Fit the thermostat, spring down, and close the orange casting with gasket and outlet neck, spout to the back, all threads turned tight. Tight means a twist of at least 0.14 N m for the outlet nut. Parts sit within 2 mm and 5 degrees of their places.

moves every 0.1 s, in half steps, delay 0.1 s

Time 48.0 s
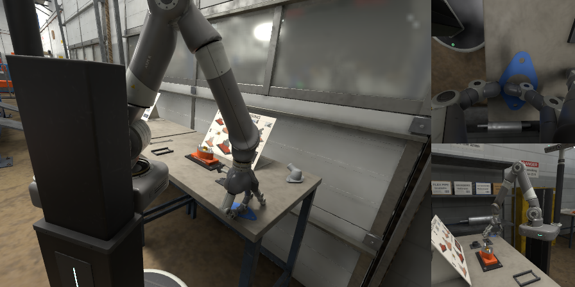C517 R526605391504600503573495568004t500483657i530613666m500511660r470614666e469454395

R496464506t500503500i500492505
R492444518t500504499i500492504r500495503
R487432533i500493504r500496502
R480432553497500499500
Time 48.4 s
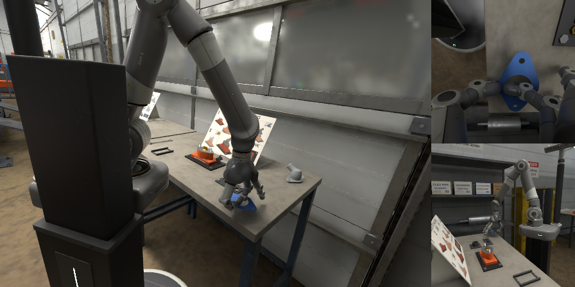C517 R525595394504600503573495568004t500483658i530603672m500511660r470607670e461451396

R474438570r500496502
R468446583499500498500r500495502
R466454589
R465462591
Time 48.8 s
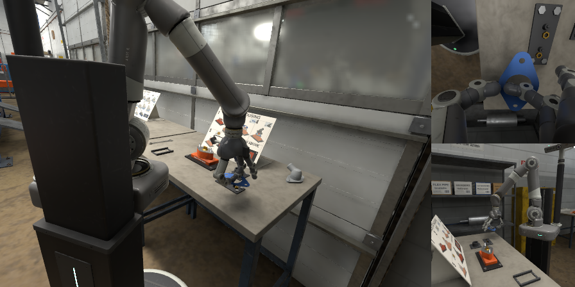C517 R519582409506600502573494568004t500484658i530600674m500511660r470602673e444448397

R466470593
R465474596503498501500
R465478596
R465480596504500500500
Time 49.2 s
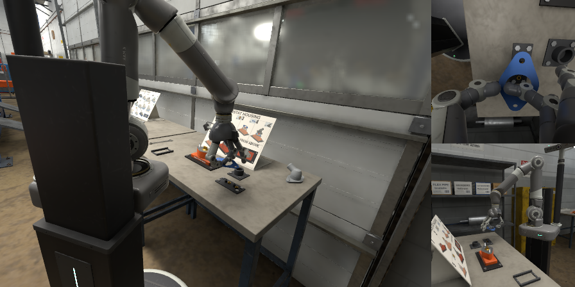C517 R512576430506600502573494568004t500484658i530600674m500511660r470600673e435448396

R465482598505500502500
R463486596
R464490598503498503500
R464492598
